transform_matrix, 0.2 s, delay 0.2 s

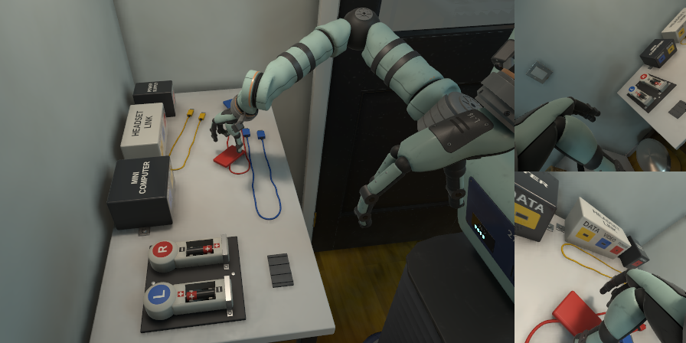R 568 -435 47, 0 0 -100, 70 -71 0, 45, tips 12 0 104, 12 78 105, 6 37 62. L 403 99 345, 0 0 -100, -100 0 0, 81, tips 13 10 103, 18 -89 104, 3 -90 105. Base. Camera 590 343 628, -9 -75 -66, -99 14 -2
right matrix: 0.710 0.704 -0.002 0.568 0.704 -0.710 0.003 -0.435 0.001 -0.004 -1.000 0.047; gripper: 0.045; thumb: 0.012 0.000 0.104; index: 0.012 0.078 0.105; middle: 0.006 0.037 0.062
left matrix: 0.000 -1.000 -0.002 0.403 -1.000 0.000 0.002 0.099 -0.002 0.002 -1.000 0.345; gripper: 0.081; thumb: 0.013 0.010 0.103; index: 0.018 -0.089 0.104; middle: 0.003 -0.090 0.105
base: 0.000 0.000 0.000

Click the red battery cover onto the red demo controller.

right matrix: 0.710 0.704 -0.002 0.568 0.704 -0.710 0.004 -0.435 0.001 -0.004 -1.000 0.031; gripper: 0.035; thumb: 0.012 0.006 0.104; index: 0.012 0.071 0.105
left matrix: 0.000 -1.000 -0.002 0.403 -1.000 0.000 0.000 0.099 0.000 0.002 -1.000 0.345
